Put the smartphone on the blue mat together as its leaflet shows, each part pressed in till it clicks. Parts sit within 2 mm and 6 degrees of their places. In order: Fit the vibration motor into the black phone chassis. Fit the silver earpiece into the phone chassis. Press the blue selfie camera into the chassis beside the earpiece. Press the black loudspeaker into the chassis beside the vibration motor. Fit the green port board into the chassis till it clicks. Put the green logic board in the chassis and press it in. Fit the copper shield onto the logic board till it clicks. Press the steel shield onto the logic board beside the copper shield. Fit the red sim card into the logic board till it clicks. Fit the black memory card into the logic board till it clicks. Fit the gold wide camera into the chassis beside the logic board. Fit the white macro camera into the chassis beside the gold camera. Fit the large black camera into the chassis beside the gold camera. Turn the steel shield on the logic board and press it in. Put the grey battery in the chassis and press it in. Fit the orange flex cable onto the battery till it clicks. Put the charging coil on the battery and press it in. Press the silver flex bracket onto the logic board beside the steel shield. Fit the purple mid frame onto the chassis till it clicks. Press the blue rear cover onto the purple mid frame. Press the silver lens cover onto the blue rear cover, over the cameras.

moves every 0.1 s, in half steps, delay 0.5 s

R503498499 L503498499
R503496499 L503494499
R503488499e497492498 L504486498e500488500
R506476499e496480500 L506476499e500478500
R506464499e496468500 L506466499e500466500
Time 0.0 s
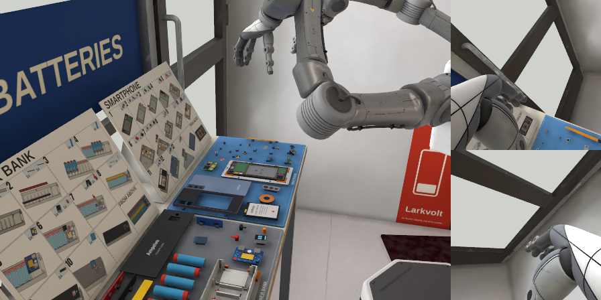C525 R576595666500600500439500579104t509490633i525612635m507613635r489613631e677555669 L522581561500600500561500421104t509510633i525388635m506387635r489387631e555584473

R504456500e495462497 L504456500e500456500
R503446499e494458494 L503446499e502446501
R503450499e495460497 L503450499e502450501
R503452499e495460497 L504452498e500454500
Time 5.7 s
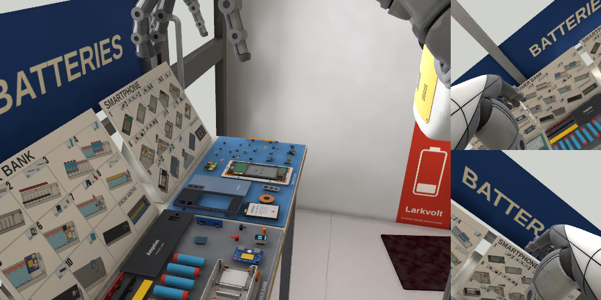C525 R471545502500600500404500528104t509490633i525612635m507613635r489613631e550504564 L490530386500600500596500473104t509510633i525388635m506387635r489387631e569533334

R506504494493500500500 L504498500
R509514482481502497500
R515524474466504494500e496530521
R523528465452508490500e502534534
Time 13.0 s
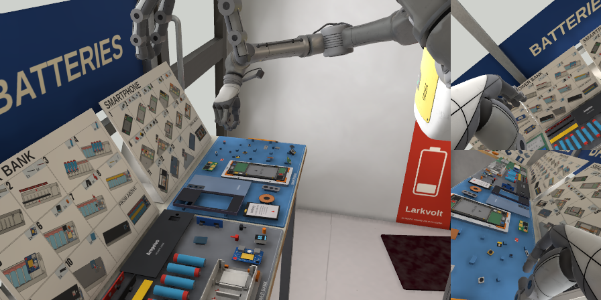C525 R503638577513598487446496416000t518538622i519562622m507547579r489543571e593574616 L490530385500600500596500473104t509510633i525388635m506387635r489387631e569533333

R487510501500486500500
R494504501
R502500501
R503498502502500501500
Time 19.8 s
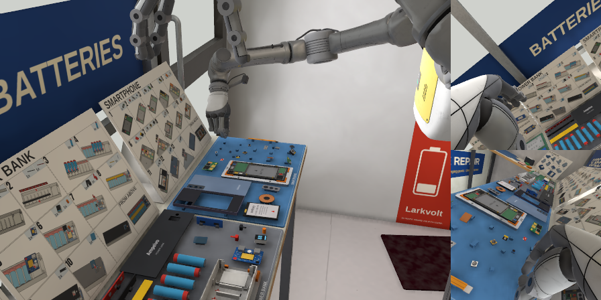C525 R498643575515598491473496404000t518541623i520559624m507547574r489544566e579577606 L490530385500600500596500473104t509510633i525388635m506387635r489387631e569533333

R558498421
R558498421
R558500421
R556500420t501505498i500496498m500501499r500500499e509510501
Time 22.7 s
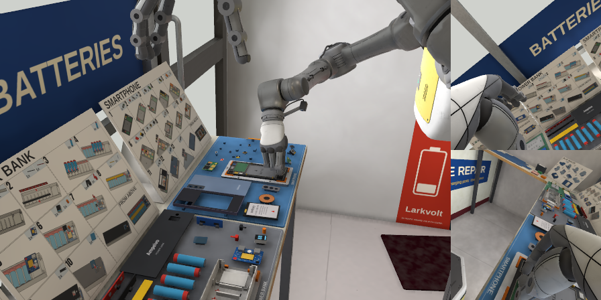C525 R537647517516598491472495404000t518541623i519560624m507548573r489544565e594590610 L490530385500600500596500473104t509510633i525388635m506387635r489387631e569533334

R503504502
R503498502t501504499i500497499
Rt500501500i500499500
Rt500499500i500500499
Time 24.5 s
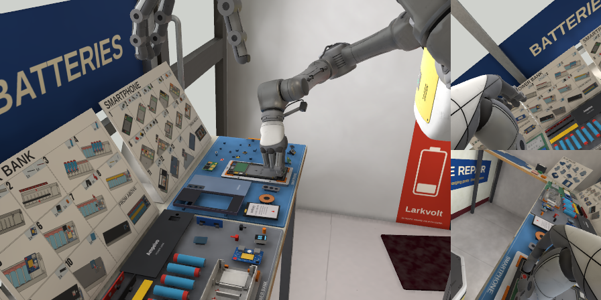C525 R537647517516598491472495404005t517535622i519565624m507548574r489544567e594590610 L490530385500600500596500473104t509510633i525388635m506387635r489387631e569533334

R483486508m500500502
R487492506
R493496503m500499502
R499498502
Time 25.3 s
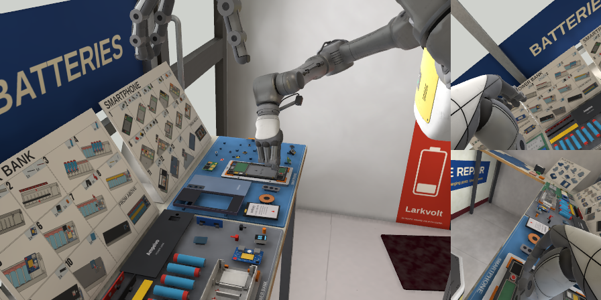C525 R534643518516598491472495404004t517536622i519566624m507548579r489543571e592587610 L490530385500600500596500473104t509510633i525388635m506387635r489387631e569533334

R474498533500526500500
R468500539502532501500
R464498541501534503500
R463498543499536502500
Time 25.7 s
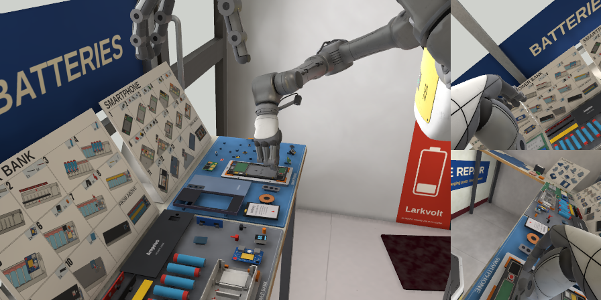C525 R533642518516598491472495404004t517536622i519566624m507547581r489543571e591587610 L490530385500600500596500473104t509510633i525388635m506387635r489387631e569533334

R463500543500536500500
R463500543502536501500
R466500542502536501500
R464498541501534503500
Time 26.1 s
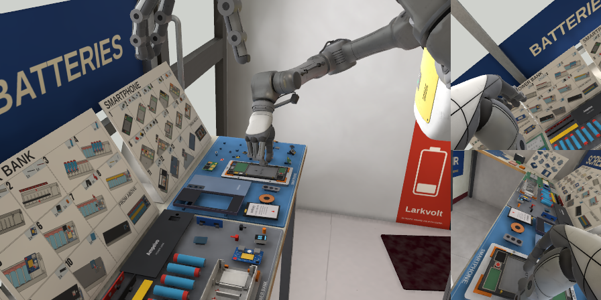C525 R526642525514598488453496412003t517536622i519565624m507547581r489543571e595587612 L490530385500600500596500473104t509510633i525388635m506387635r489387631e569533334

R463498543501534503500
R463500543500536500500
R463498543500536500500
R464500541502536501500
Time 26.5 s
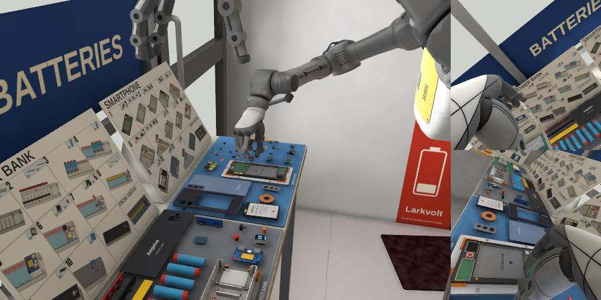C525 R518642534510598485432496427003t517536622i519565624m507547581r489543571e599588613 L490530385500600500596500473104t509510633i525388635m506387635r489387631e569533334

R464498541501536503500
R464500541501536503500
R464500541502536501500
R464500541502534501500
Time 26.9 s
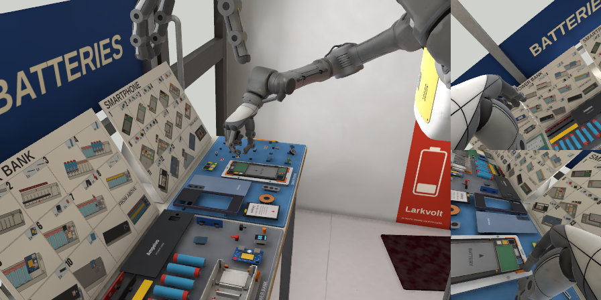C525 R509642543507598483416496447003t517536622i519565624m507547581r489543571e602591613 L490530385500600500596500473104t509510633i525388635m506387635r489387631e569533334

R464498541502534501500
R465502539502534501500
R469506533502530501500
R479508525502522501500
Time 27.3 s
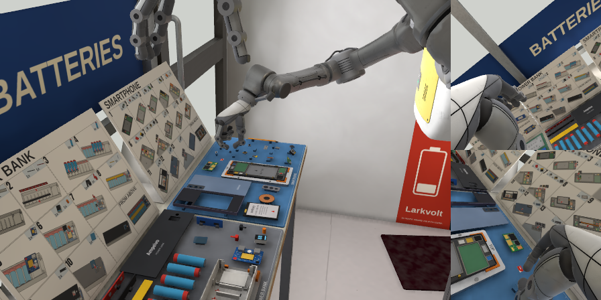C525 R501642551501598482405496470003t517536622i519565624m507547581r489543571e603595611 L490530385500600500596500473104t509510633i525388635m506387635r489387631e569533334

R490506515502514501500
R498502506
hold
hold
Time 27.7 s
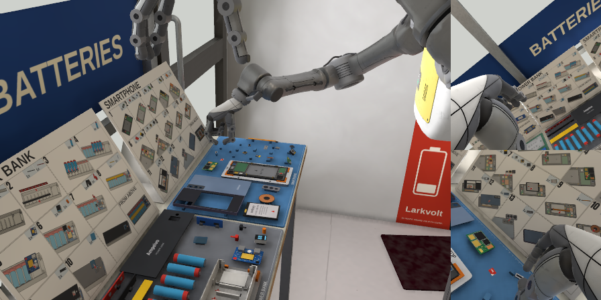C525 R493643560497598482400496494003t517536622i519565624m507547581r489543571e601599607 L490530385500600500596500473104t509510633i525388635m506387635r489387631e569533334

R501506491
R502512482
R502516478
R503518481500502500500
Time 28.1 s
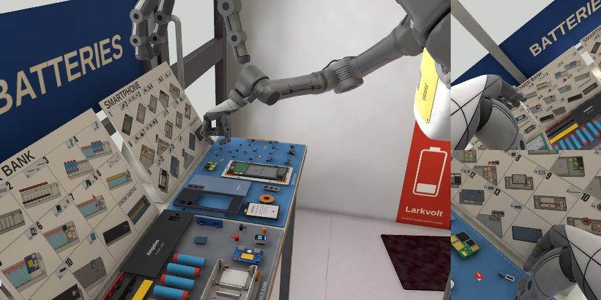C525 R491644562495598483400496503003t517536622i519565624m507547581r489543571e600601605 L490530385500600500596500473104t509510633i525388635m506387635r489387631e569533334

R503516488
R502512497
R502508501
R503508502
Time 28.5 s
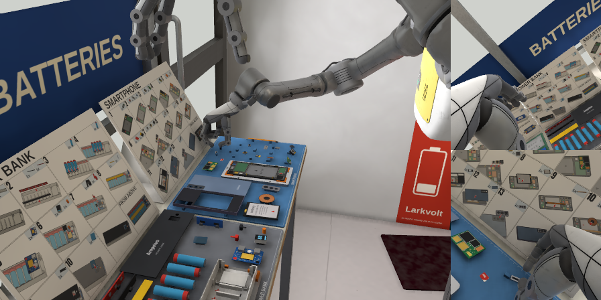C525 R491646560495598483400496503003t517536622i519565624m507547581r489543571e600603603 L490530385500600500596500473104t509510633i525388635m506387635r489387631e569533333

hold
hold
Rt500501500i500498500
Rt500504500i500495500
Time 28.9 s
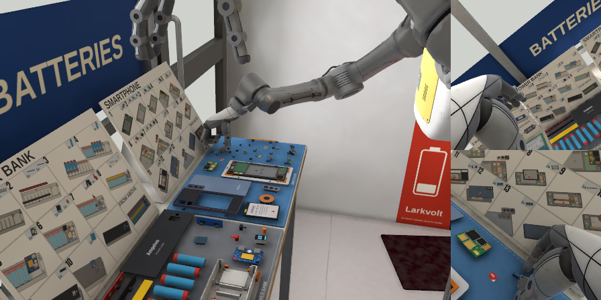C525 R490649557495598483400496504003t517536622i519565624m507547581r489543571e600605601 L490530385500600500596500473104t509510633i525388635m506387635r489387631e569533334

hold
Rt501504500i501495500
Rt501504500i501495500
Rt501504500i501495500
Rt501504500i500495499
Rt500502499i500497498m500501499
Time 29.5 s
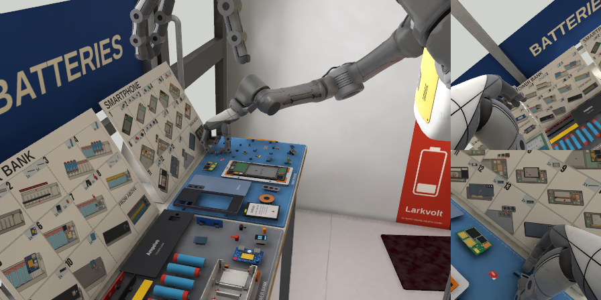C525 R491650558495598483400496504002t518537622i519564624m507547581r489543571e600606601 L490530385500600500596500473104t509510633i525388635m506387635r489387631e569533334

Rt500503498i500497497m500500497r500500497
R502500501m500500496
R502496501t500503499i501497498r500500497
R502494501t500503499m500500497r500500497
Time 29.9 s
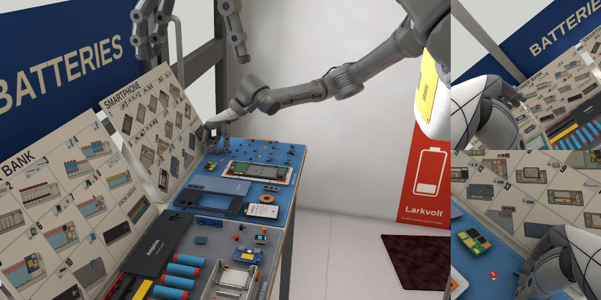C525 R491650558495598483400496504000t518542622i520559624m507546580r489543571e600606601 L490530385500600500596500473104t509510633i525388635m506387635r489387631e569533334

R502490501
R502486501t500503499i500497499m500500497r500501498
R502484501
R503484502
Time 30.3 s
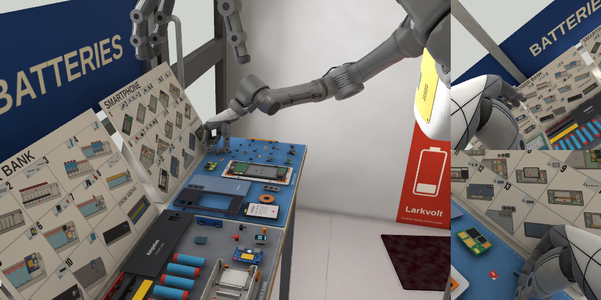C525 R491650558495598483400496504000t518542622i519559623m507547578r489543569e600606601 L490530385500600500596500473104t509510633i525388635m506387635r489387631e569533334

R503484502i500498499m500501499
R502488501t500503499
Rt500503499
Rt500503499m500500501
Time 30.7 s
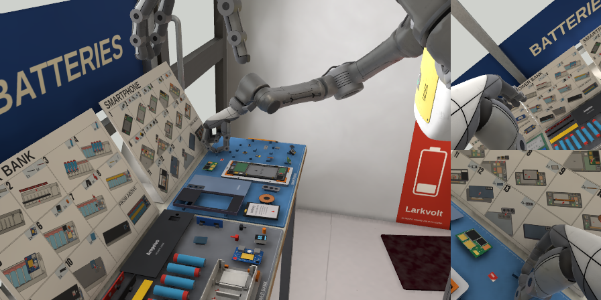C525 R491648558495598483400496504000t518542622i520559623m507547575r489544566e600605601 L490530385500600500596500473104t509510633i525388635m506387635r489387631e569533334

hold
R503496499
R507490493499504502500e497498501
R512482482499508502500
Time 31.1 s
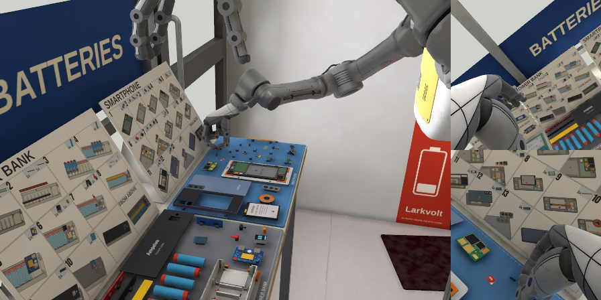C525 R491646558495598483400496504000t518542622i519559624m507548573r489544565e599604602 L490530385500600500596500473104t509510633i525388635m506387635r489387631e569533334

R519484463500514500500
R526490441500518500500
R534496422500524500500
R539500413500530500500
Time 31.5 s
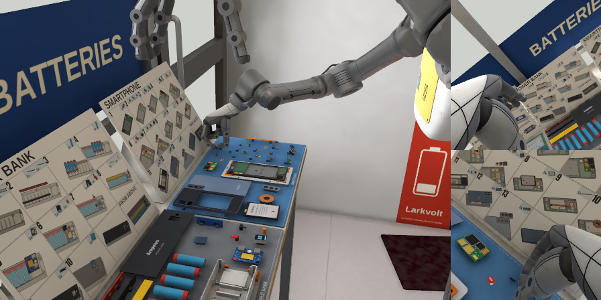C525 R491646557495598483400496504000t518542622i519559624m507547574r489544565e599604602 L490530385500600500596500473104t509510633i525388635m506387635r489387631e569533334

R537500417500530500500t500503499i501497499
R533502426500524500500t500503499m500500499
R524504444500518500500t500503499r500500499
R517508463501512498500t500503499i500496499
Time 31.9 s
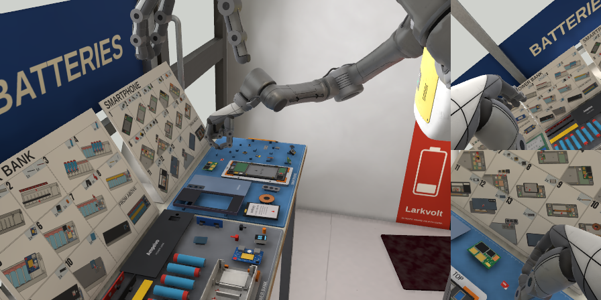C525 R494643550493598483401495513000t518542622i519559624m507547574r489544565e599608598 L490530385500600500596500473104t509510633i525388635m506387635r489387631e569533334

R511506483501506498500
R505502496
hold
hold
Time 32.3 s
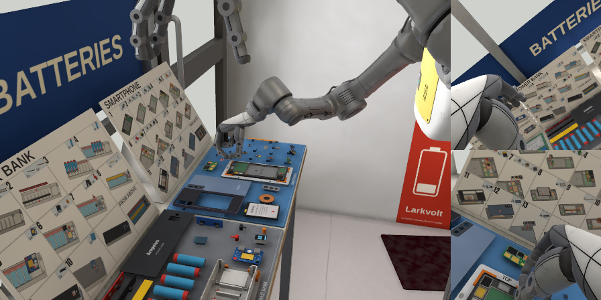C525 R501643533489598485406495533000t518542622i520559624m507547574r489544565e599618585 L490530385500600500596500473104t509510633i525388635m506387635r489387631e569533334

R503502499
R503504499
R504506500e498498503
R503508502
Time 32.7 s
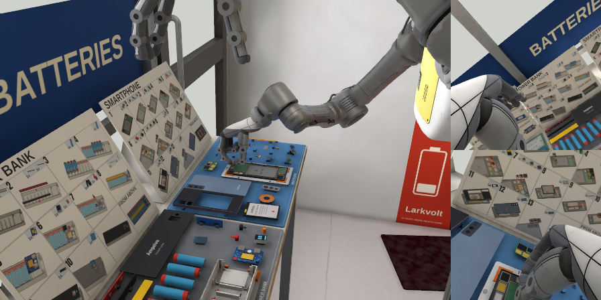C525 R503644528489598486408495538000t518542622i519559625m507547573r489544564e598621580 L490530385500600500596500473104t509510633i525388635m506387635r489387631e569533334

R502508501
R502506501
hold
hold
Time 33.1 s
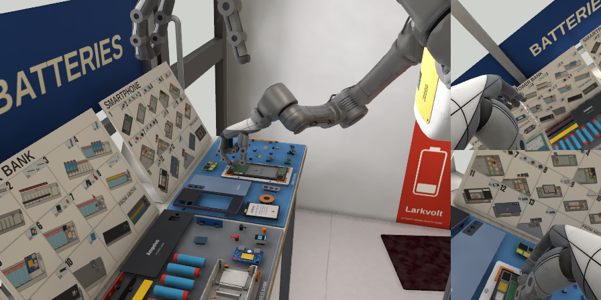C525 R503645528489598486408495538000t518542622i519559625m507547573r489544564e598621579 L490530385500600500596500473104t509510633i525388635m506387635r489387631e569533334

R503504502t500503499i501497498m500500501r500500501
R503508502
R503510502t499503499
R502510501
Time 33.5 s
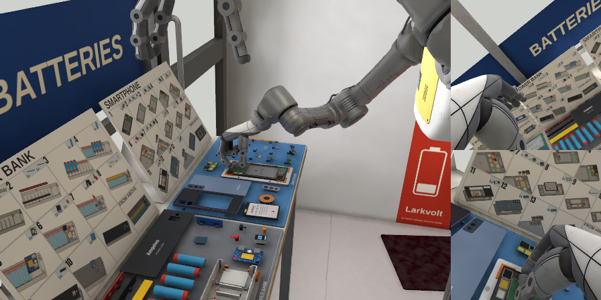C525 R503646528489598486408495538000t518542622i519559625m507547573r489544564e598621580 L490530385500600500596500473104t509510633i525388635m506387635r489387631e569533334

R502510501
Rt499503499
R503502499t499504499
R503496499t499503499
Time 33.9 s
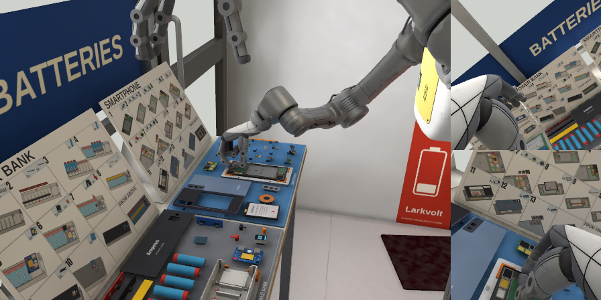C525 R503647528489598486408495538000t518542622i520559624m507547573r489544565e599622580 L490530385500600500596500473104t509510633i525388635m506387635r489387631e569533334

Rt500501500i500499500
Rt500499500i500501500
hold
Rt500498500i500502500
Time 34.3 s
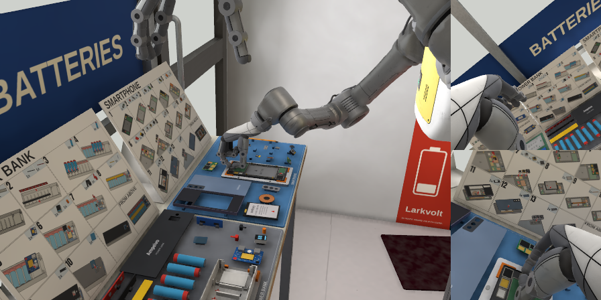C525 R503647528489598486408495538000t518542622i520559623m507547573r489544565e599622580 L490530385500600500596500473104t509510633i525388635m506387635r489387631e569533334

hold
Rt499496500i499505500m500500503r500499503
Rm500500504
hold
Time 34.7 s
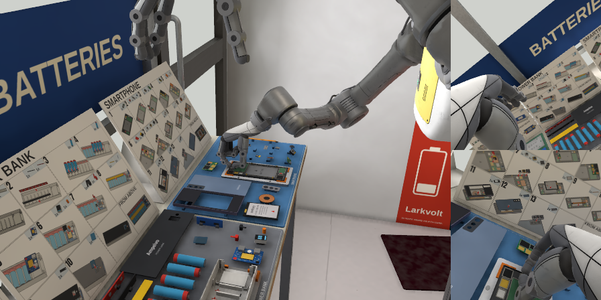C525 R503647528489598486408496538000t518542622i520559624m507547573r489544565e599622580 L490530385500600500596500473104t509510633i525388635m506387635r489387631e569533334

Rr500500501
Rm499500502r500500502
R503496502
R503492502m500500502r500500502
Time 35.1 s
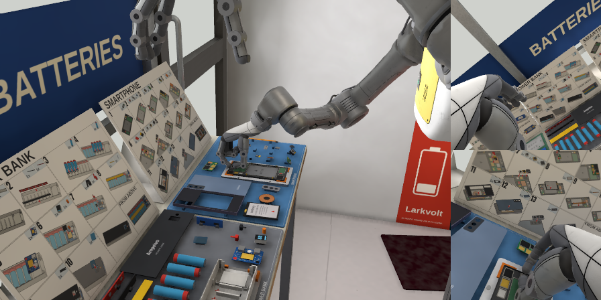C525 R503647527489598486408495538001t518538622i519563623m507547576r489544568e599622580 L490530385500600500596500473104t509510633i525388635m506387635r489387631e569533334

R502488501
R502486504m500500501r500500501
R505484510
R510482518
R510486521
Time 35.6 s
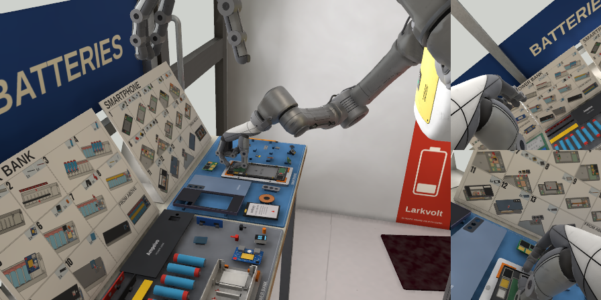C525 R503646527489598486408495538003t517537622i519565624m507547579r489543570e599622580 L490530385500600500596500473104t509510633i525388635m506387635r489387631e569533334

R510492518
R505496510
hold
hold
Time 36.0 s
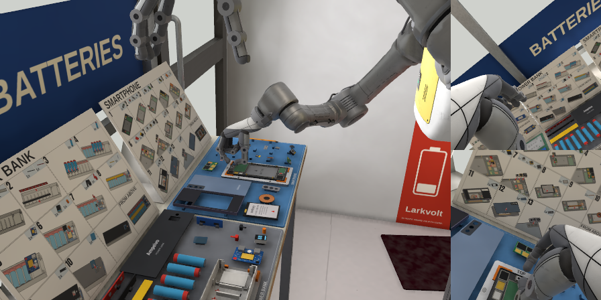C525 R503644529489598486408495538003t517537622i519565624m507547580r489543571e598621580 L490530385500600500596500473104t509510633i525388635m506387635r489387631e569533334

hold
R503498514
R502498530
R502498549e513484532
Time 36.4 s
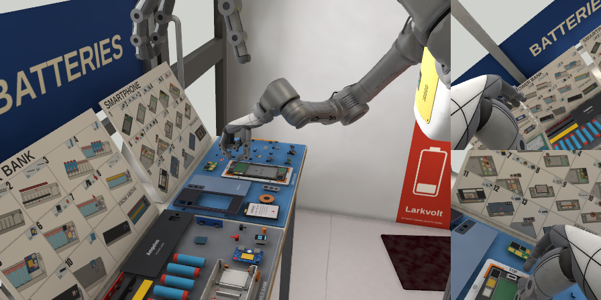C525 R504642532489598486408495538003t517537622i519565624m507547580r489543571e600620583 L490530385500600500596500473104t509510633i525388635m506387635r489387631e569533334

R499498564e518478542
R500498581
R501500591500498500500
R500500588
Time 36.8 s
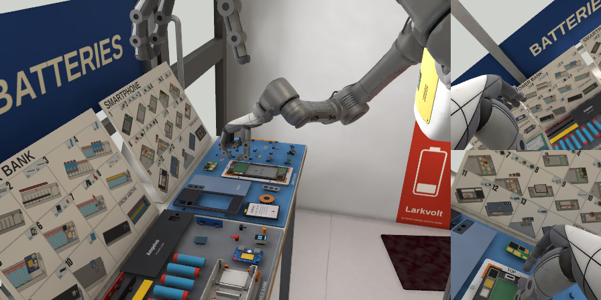C525 R504642534489598486408496538003t517537622i519565624m507547580r489543571e601620584 L490530385500600500596500473104t509510633i525388635m506387635r489387631e569533334

R499500575
R499504557
R501508539
R501506520
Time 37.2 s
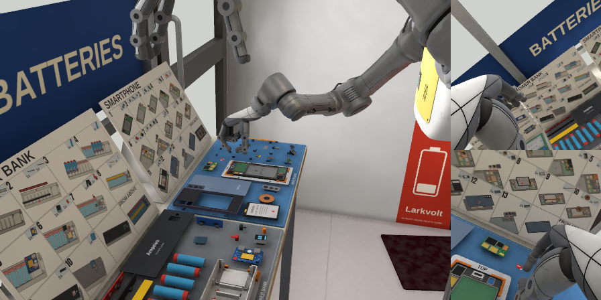C525 R504642547490598486407496538003t517537622i519565624m507547580r489543571e604616591 L490530385500600500596500473104t509510633i525388635m506387635r489387631e569533334

R503502507
hold
hold
R498504492500498500500
